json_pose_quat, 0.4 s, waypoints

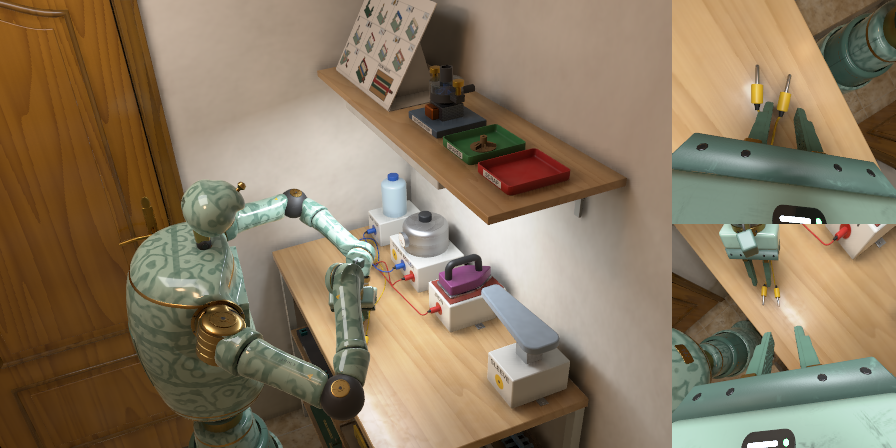R 411 -111 1086, 21 42 -88, 93 -37 5, 30. L 434 62 903, -27 -35 -90, -80 60 1, 30. Base. Camera 123 -1395 2166, 17 84 -52, 96 -25 -9
{"right": {"position": [0.411, -0.111, 1.086], "rotation": [0.115, -0.799, -0.551, -0.210], "gripper": 0.030}, "left": {"position": [0.434, 0.062, 0.903], "rotation": [0.206, 0.437, -0.870, 0.098], "gripper": 0.030}, "base": [0.000, 0.000, 0.000]}

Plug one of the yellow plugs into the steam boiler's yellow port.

{"right": {"rotation": [0.121, -0.797, -0.551, -0.215]}, "left": {"position": [0.428, 0.053, 0.877], "rotation": [0.206, 0.434, -0.872, 0.098]}}
